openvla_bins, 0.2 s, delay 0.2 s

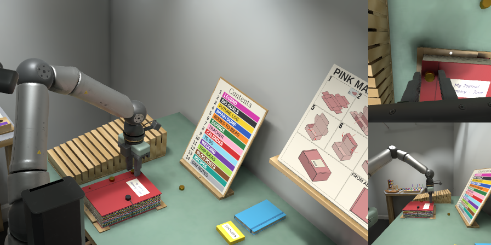R -168 156 1969, -6 84 54, 68 43 -59, 30. Camera 1282, 6 -84 -54

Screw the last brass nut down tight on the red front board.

137 120 123 132 72 91 70
